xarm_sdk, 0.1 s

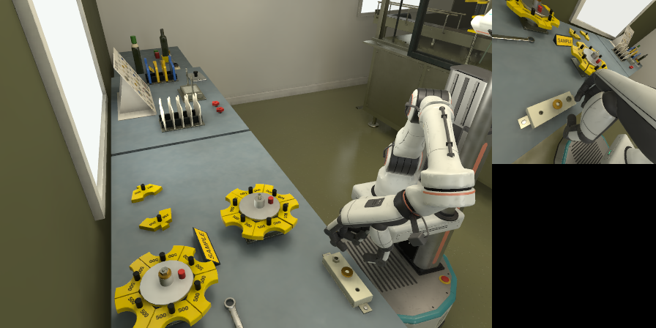R 511 416 56, 0 0 -100, 64 -77 0, 22, tips 23 36 154, 24 97 157, 9 62 106, -14 57 94, -30 56 85. Camera 894 895 700, -19 -82 -55, -97 24 -3
arm.set_servo_cartesian([510.9, 415.7, 56.3, -179.8, -0.2, 40.0])
arm.set_gripper_position(140)
arm.move_thumb(23.2, 35.6, 154.5)
arm.move_index(23.7, 97.2, 156.5)
arm.move_middle(8.8, 61.5, 105.6)
arm.move_ring(-13.9, 56.7, 93.9)
arm.move_little(-30.4, 55.7, 84.5)

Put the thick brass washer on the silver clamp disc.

arm.set_servo_cartesian([529.6, 430.4, 44.1, -179.9, -0.1, 40.0])
arm.set_gripper_position(138)
arm.move_thumb(23.3, 35.8, 154.5)
arm.move_index(23.6, 96.9, 155.8)
arm.move_middle(8.8, 61.5, 105.7)
arm.move_ring(-13.9, 56.8, 94.1)
arm.move_little(-30.1, 55.7, 84.4)
